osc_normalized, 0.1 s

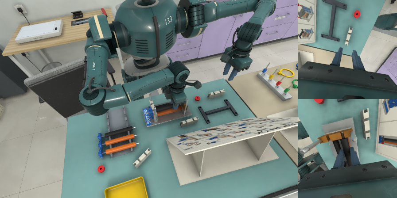R 341 6 84, 0 -1 -100, 100 -6 0, 19. L 320 287 152, 1 0 -100, -100 3 -1, 30. Base. Camera 690 -193 661, -59 14 -80, 32 95 -7

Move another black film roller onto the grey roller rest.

[0.003, 0.000, 0.114, 0.000, 0.000, 0.000, 0.73, 0.000, 0.000, 0.000, 0.000, 0.000, 0.000, 0.45, 0.000, 0.000, 0.000]
